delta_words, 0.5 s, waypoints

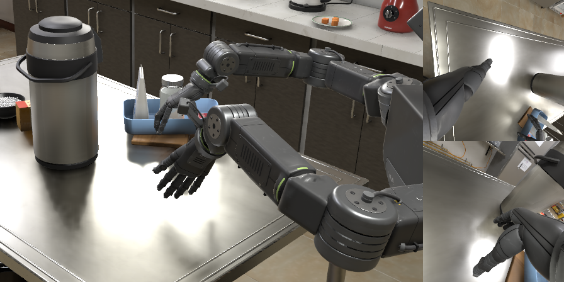R -47 677 1512, 0 99 -11, -99 -1 -13, 81, tips 13 -11 103, 18 88 104, 4 90 105, -11 91 102, -24 88 86. L -34 563 1170, -23 20 95, 38 -88 28, 24, tips 47 -87 62, 22 -119 83, 4 -129 85, -15 -122 82, -34 -103 71. Camera 786, 2 42 91, 100 -5 0

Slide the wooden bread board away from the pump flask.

done
